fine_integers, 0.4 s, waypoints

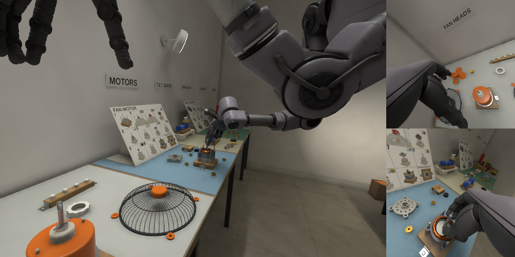R 346 -467 119, 27 -4 -96, -7 -100 2, 24, tips 15 27 124, 22 67 125, 5 66 125, -11 40 66, -27 38 59. L 602 157 394, 0 0 -100, -100 0 0, 96, tips 15 12 123, 26 -105 124, 5 -106 125, -16 -106 122, -40 -102 103. Base. Camera 468 399 360, -5 -98 -20, -100 4 5
34602,-46655,11946,30829,-1121,4282,2447,1462,2697,12423,2224,6684,12537,500,6604,12483,-1132,4036,6622,-2710,3789,5934,60244,15718,39417,22212,-22213,0,9600,1502,1197,12309,2592,-10541,12444,500,-10618,12530,-1612,-10638,12166,-3972,-10202,10318,0,0,0

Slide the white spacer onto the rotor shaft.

33450,-46985,15545,30940,-462,4133,2722,1462,2497,12423,2224,6884,12537,500,6904,12483,-1137,4038,6638,-2738,3783,5945,60244,15719,39419,22210,-22213,0,9600,1500,1195,12310,2592,-10540,12445,500,-10616,12531,-1612,-10638,12166,-3972,-10201,10319,3,-11,-1
